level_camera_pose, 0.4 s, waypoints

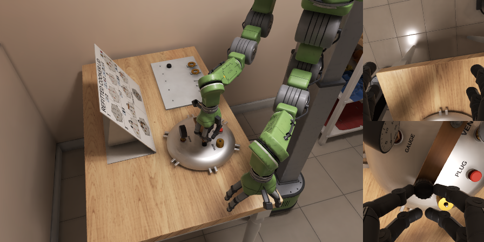R 81 840 732, 0 100 0, 75 0 67, 22, tips 18 -18 147, 18 20 147, -18 9 144, -18 -9 144. L 195 792 419, 0 100 1, -100 0 -7, 126, tips 18 74 147, 18 -74 147, -18 -74 147, -18 74 147. Base. Camera 1730, -2 72 70, 100 3 0
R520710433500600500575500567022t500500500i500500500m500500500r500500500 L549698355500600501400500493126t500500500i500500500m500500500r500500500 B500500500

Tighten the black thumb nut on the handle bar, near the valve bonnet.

R516710432500600500598500481007t500512495i500485494m500496498r500504498
